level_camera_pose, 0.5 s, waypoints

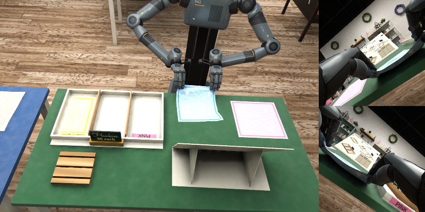R 163 970 1032, 5 70 -71, 6 -71 -70, 0, tips 17 39 125, 24 53 125, 6 53 126, -13 48 121. L 338 969 1027, -7 71 -70, 6 70 71, 0, tips 15 -38 125, 24 -51 125, 6 -51 126, -13 -47 121. Base. Camera 1825, 3 74 67, 100 -4 0
R541743508505570429506429430000t500500500i500500500m500500500r500500500 L585742507493571430506570571000t500500500i500500500m500500500r500500500 B500500500

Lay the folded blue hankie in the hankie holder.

R541695502499594465500465406000t501515495i499490496m500494497 L587695497496595469517531594000t503483495i499508498m500507497
